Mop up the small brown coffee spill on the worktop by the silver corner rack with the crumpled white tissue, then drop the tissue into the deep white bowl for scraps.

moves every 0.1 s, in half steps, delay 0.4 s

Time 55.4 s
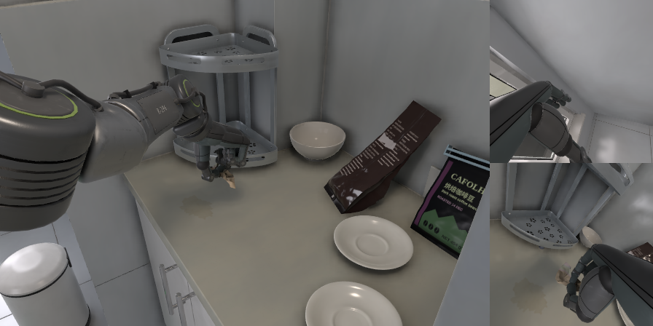C533 R480618418500600500563500578000t521545628i523561630m508554574r488551567l474550561e449541316 L207566549500600500477500403114t518513647i525376648m505376649r485375645l467377622e166553457

hold
R518482508501496496500
R541464517505490491500
R568442530509484486500
R587428538512480483500
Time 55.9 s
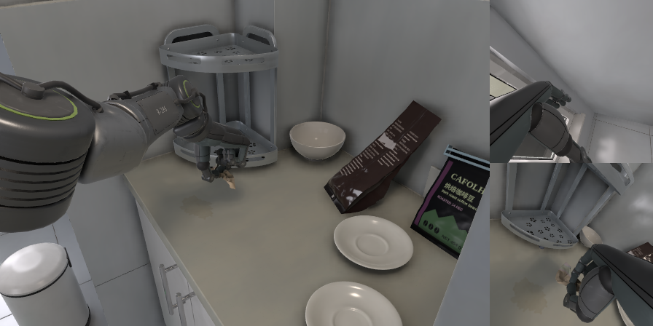C533 R480618418500600500563500578000t521545628i523561630m508554574r488551567l474550561e448541316 L207566549500600500477500403114t518513647i525376648m505376649r485375645l467377622e166553457

R598420543513478479500
R603416545513476477500
R604416543514474475500
R604416543517472474500
R598420543516474476500
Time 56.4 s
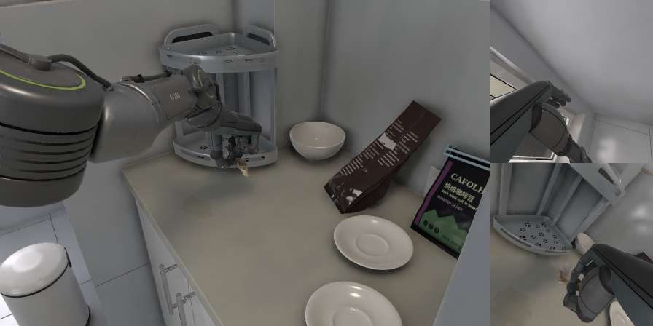C533 R489612422506600503557494582000t521545628i523561630m508554574r488551567l474550561e452535318 L207566549500600500477500403114t518513647i525376648m505376649r485375645l467377622e166553457

R591426543516476476500
R584432545513478477500
R579438550513478477500
R574442557513478479500
R571448566513478479500
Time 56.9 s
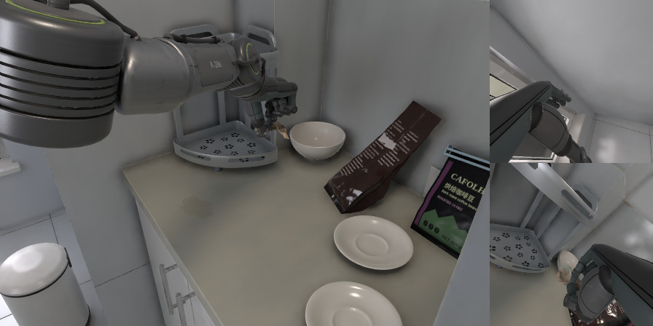C533 R510596432519597515540479589000t520545628i523561630m508554574r488551567l474550561e457527325 L207566549500600500477500403114t518513647i525376648m505376649r485375645l467377622e166553457

R568452576513478479500
R564458585510480480500
R555464591510482482500
R549468593
R542474593505494491500
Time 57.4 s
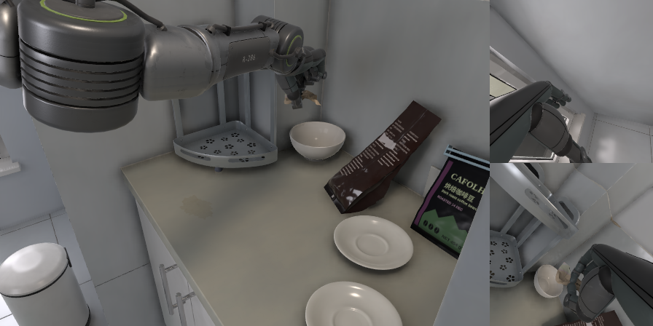C533 R526585442528592526524467592000t520545628i523561630m508554574r488551567l474550561e459529337 L207566549500600500477500403114t518513647i525376648m505376649r485375645l467377622e166553457

R536476587
R530480579
R519484558499500497500
R508490534
hold
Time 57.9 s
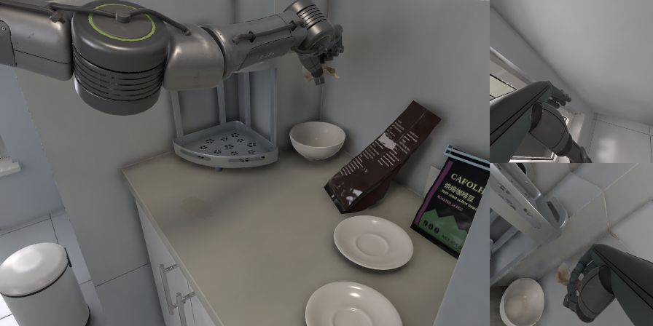C533 R540577461534587536509459591000t520545628i523561630m508554574r488551567l474550561e459535362 L207566549500600500477500403114t518513647i525376648m505376649r485375645l467377622e166553457

hold
hold
hold
R496496499
hold
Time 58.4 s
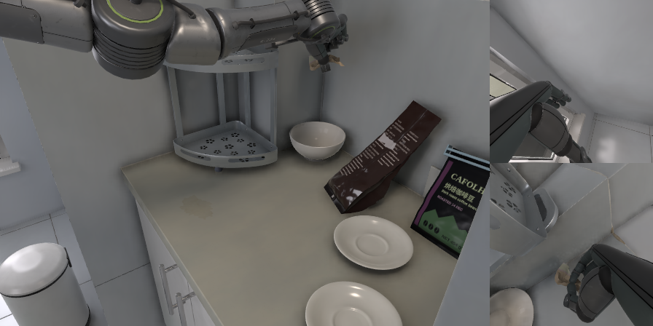C533 R544575472535587536508459591000t520545628i523561630m508554574r488551567l474550561e457531382 L207566549500600500477500403114t518513647i525376648m505376649r485375645l467377622e166553457

R496494499
R494494498
hold
hold
hold
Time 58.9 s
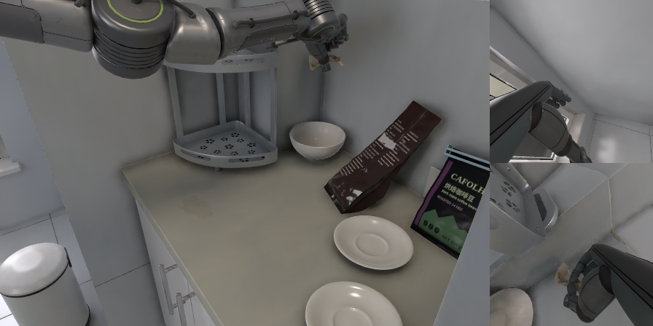C533 R544575473535587536508459591000t520545628i523561630m508554574r488551567l474550561e457531382 L207566549500600500477500403114t518513647i525376648m505376649r485375645l467377622e166553457

hold
hold
L497502497
R495506496e499508510 L497510497e505512504
R495518496e499522510 L497524497e505526504
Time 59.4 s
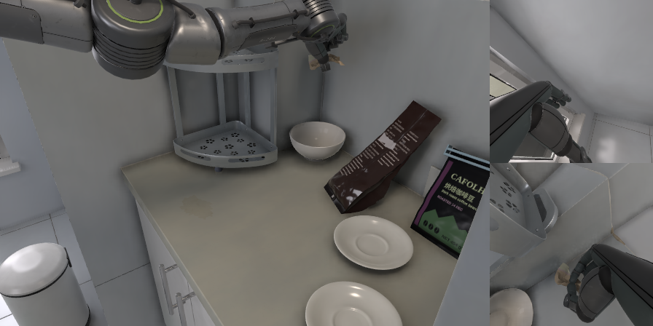C533 R544575473535587535508460591000t520545628i523561630m508554574r488551567l474550561e457532382 L207566549500600500477500403114t518513647i525376648m505376649r485375645l467377622e166553457

R495536496e498538512 L496538499e507542504
R496552499e498548514 L498554499e508554502
R496560499e497554518 L498560499e508560502
R496558499e497554516 L499560497e508560502
R497554497e498554512 L497556497e506558502
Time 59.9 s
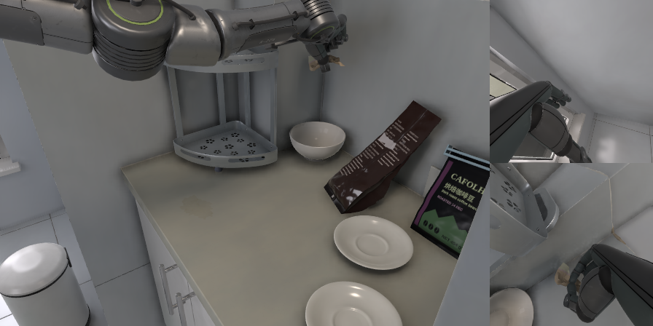C533 R544576473535587536508459591000t520545628i523561630m508554574r488551567l474550561e457533382 L207567549500600500477500403114t518513647i525376648m505376649r485375645l467377622e166554457

R497550497e499554510 L497554497e505558504
R497552497e499556510 L497556497e505560504
R497552497e499556510 L498556499e507560504
R497554497e499556510 L498556499e507560504
R497552497e499556510 L498556499e507558504
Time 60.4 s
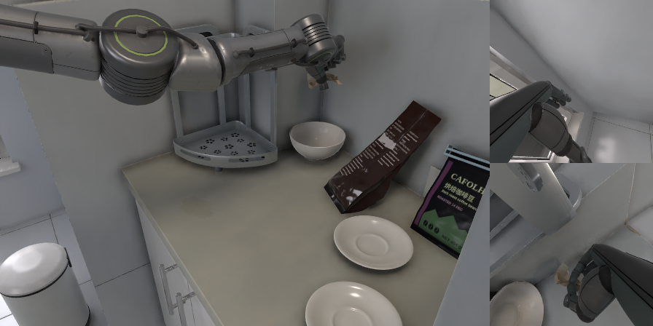C533 R544587473535587536508460591000t520545628i523561630m508554574r488551567l474550561e457543383 L207579549500600500477500403114t518513647i525376648m505376649r485375645l467377622e166565457

R495552496e500556508 L497554497e505558504
R494552498e497554510 L497554497e505558504
R494548498e499552510 L497552497e505556504
R496548499e499552510 L499552497e507556504
R497550497e499552510 L498552499e507556504
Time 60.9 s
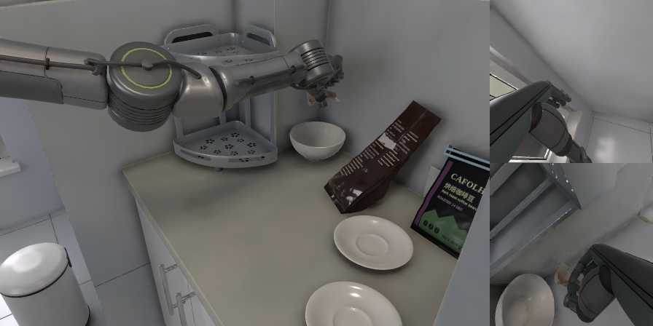C533 R544598473535586535508459591000t520545628i523561630m508554574r488551567l474550561e457554383 L207589549500600500477500403114t518513647i525376648m505376649r485375645l467377622e166576457

R497546497e500552508 L498548499e506554506
R497536497e501548503 L498538499e503548509
R497520497e501534503 L497524497
L497510497
hold
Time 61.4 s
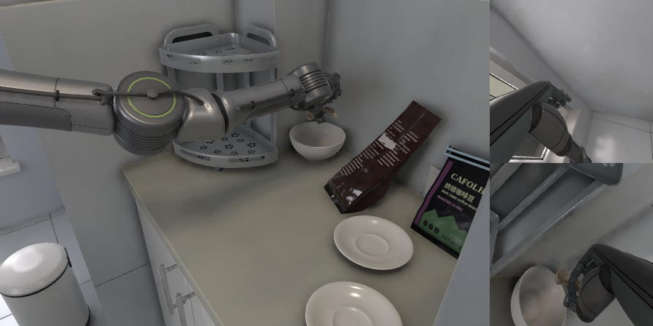C533 R544609473535587536508459591000t520545628i523561630m508554574r488551567l474550561e457565383 L207601549500600500477500403114t518513647i525376648m505376649r485375645l467377622e166587457

hold
R494498498
hold
hold
hold
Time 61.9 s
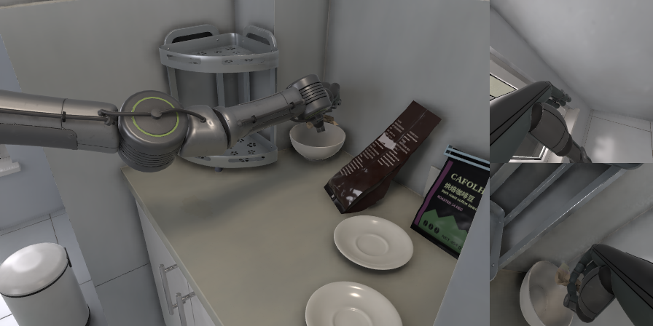C533 R544614473535586535508459591000t520545628i523561630m508554574r488551567l474550561e457571382 L207606549500600500477500403114t518513647i525376648m505376649r485375645l467377622e166593457

Rt504521487i505481486m500500501
Rt502511493i502492493m500500502r500499502l501498502
Rt500493498i499511498m500498509r500497508l501498504
Rt500483500i498519500r500497510l501498509
Rt500481501i497523501m500499506l501498508
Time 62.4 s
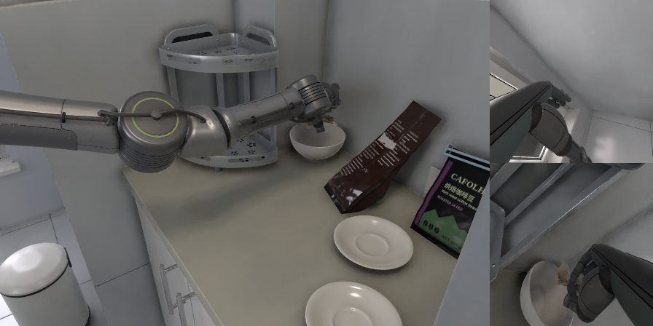C533 R544615473535587535508460591000t520545628i523561630m508554574r488551567l474550561e457572382 L207606549500600500477500403114t518513647i525376648m505376649r485375645l467377622e166593457

Ri498515502m500500503r500500505
Rt500496500m500500506l500500502
Ri500501500l500500501
hold
hold
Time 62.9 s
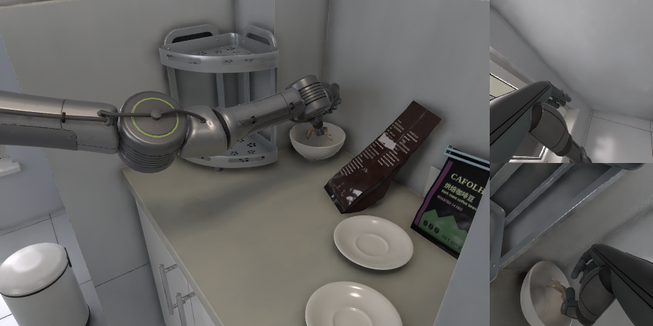C533 R544615473535587536508459591015t520532628i521578629m508552583r488548576l475547569e457572382 L207606549500600500477500403114t518513647i525376648m505376649r485375645l467377622e166593457

R495478484t499497500i499502500
R491460468
R482446444
R470446428i500501500
R459454418499502502500
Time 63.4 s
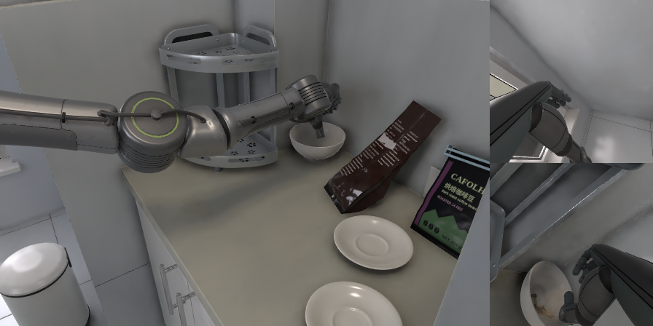C533 R544615473535586536508459591022t520528628i520584629m508552589r488548579l474546571e457572382 L207606549500600500477500403114t518513647i525376648m505376649r485375645l467377622e166593457

R450466413498504506500
R441476413496510511500 L498500499
R438482409493516517500
R436484409490520520500
R440486410489520522500
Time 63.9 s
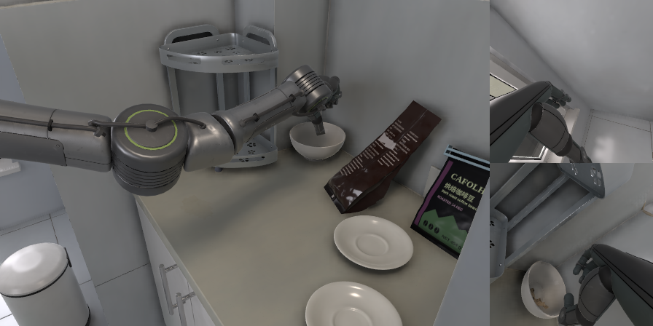C533 R541606463536586535508460591026t519525628i520587629m508552589r488548579l474546571e461570362 L207606549500600500477500403114t518513647i525376648m505376649r485375645l467377622e166593457

R443486415489520522500
R450488426487522521500
R456490438487522523500
R469492457488518517500
hold
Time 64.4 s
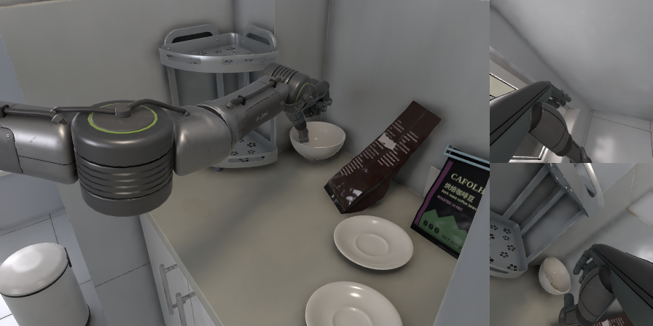C533 R530603445531591527521465591026t519525628i520587629m508552589r488548579l474546571e462554336 L207606549500600500477500403114t518513647i525376648m505376649r485375645l467377622e166593457

R491494489496506505500
R495496494
hold
hold
hold
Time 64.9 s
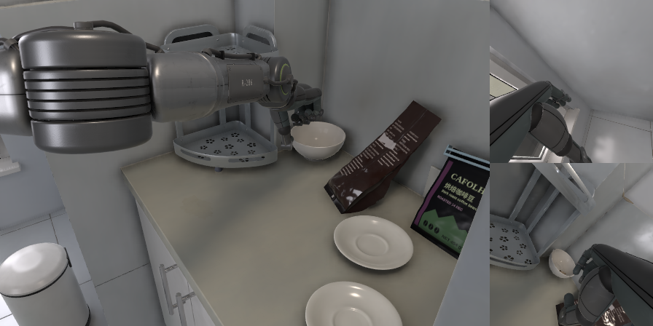C533 R522602433522596517537476590026t519525628i520587629m508552589r488548579l474546571e461533330 L207606549500600500477500403114t518513647i525376648m505376649r485375645l467377622e166593457

hold
hold
hold
hold
hold
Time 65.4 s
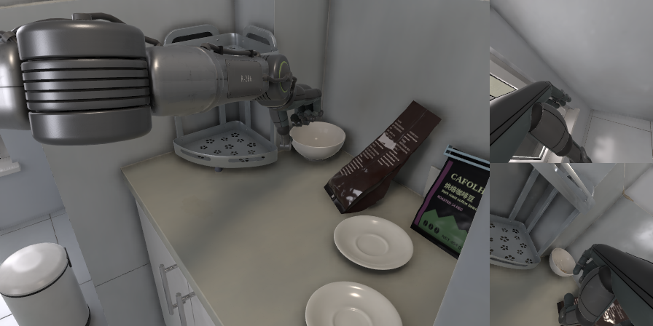C533 R522602433521596516538477589026t519525628i520587629m508552589r488548579l474546571e461532330 L207606549500600500477500403114t518513647i525376648m505376649r485375645l467377622e167593457

hold
hold
hold
hold
R497496497
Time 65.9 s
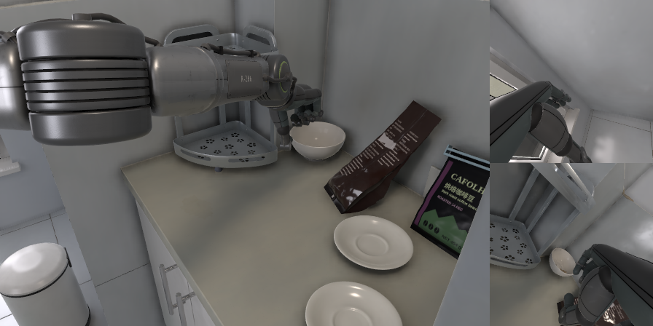C533 R522602433521596516538477589026t519525628i520587629m508552589r488548579l474546571e461532330 L207606549500600500477500403114t518513647i525376648m505376649r485375645l467377622e167593457

hold
hold
hold
hold
hold
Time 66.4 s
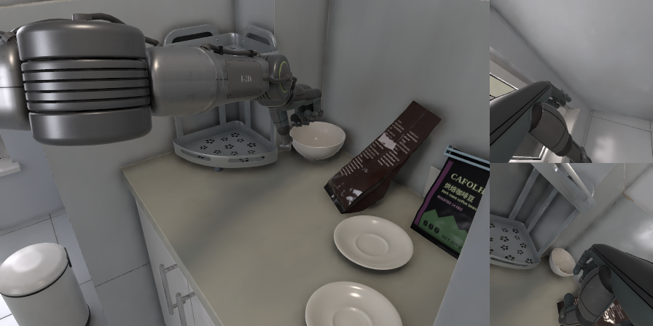C533 R522602433521596516538477589026t519525628i520587629m508552589r488548579l474546571e461532330 L207606549500600500477500403114t518513647i525376648m505376649r485375645l467377622e167593457

hold
hold
hold
hold
hold
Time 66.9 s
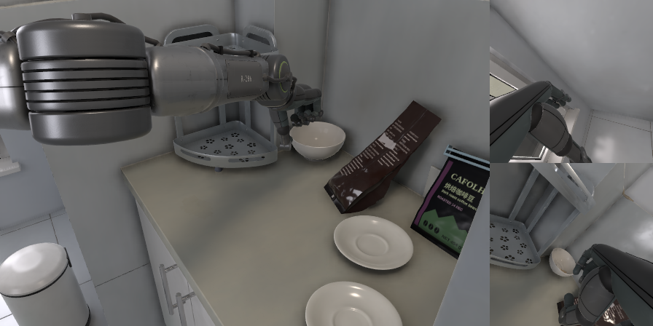C533 R522602433521596516538477589026t519525628i520587629m508552589r488548579l474546571e461532330 L207606549500600500477500403114t518513647i525376648m505376649r485375645l467377622e166593457

done
